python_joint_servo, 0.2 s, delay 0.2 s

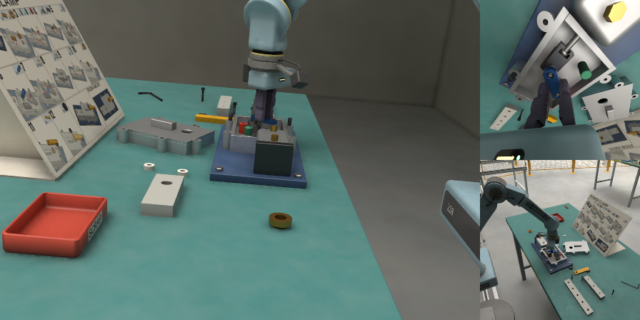R joints 14 34 -1 103 -13 51 8, 550 -130 74, 0 0 -100, 60 80 0, 17. Torso joints 506. Base. Camera 571 902 317, 1 -95 -31, -100 -4 8
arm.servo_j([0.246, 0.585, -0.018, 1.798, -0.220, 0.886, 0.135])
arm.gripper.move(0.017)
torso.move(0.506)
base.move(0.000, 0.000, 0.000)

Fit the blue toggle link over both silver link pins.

arm.servo_j([0.246, 0.601, -0.018, 1.805, -0.212, 0.858, 0.142])
arm.gripper.move(0.007)
